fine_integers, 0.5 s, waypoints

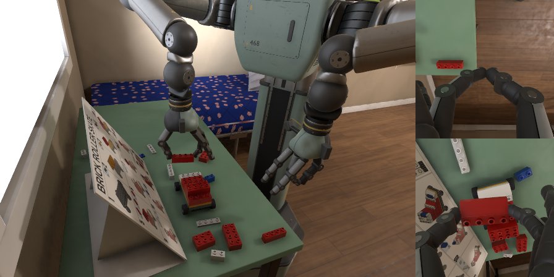R 489 -56 126, -3 2 -100, -72 69 4, 57, tips 0 -39 144, 23 77 145, 0 36 146, -23 82 144. L 380 255 131, -1 0 -100, -83 56 0, 0, tips 0 10 144, 23 -90 139, 0 -4 146, -23 -91 139. Base. Camera 927 355 530, -70 -51 -50, -62 79 5
48906,-5580,12583,12291,-28745,-496,5682,0,-3854,14442,2303,7725,14543,0,3598,14611,-2303,8237,14353,38012,25457,13118,14736,-27673,11,0,0,1017,14423,2303,-9039,13858,0,-439,14610,-2303,-9105,13854,0,0,0

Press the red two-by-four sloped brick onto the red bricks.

50037,322,10927,14723,-27581,-504,4146,0,-1246,13837,2303,7715,14550,0,-199,13309,-2303,8200,14373,38012,25491,13103,14736,-27674,6,0,0,854,14310,2303,-8997,13888,0,-86,14444,-2303,-9566,13474,3,-3,-1
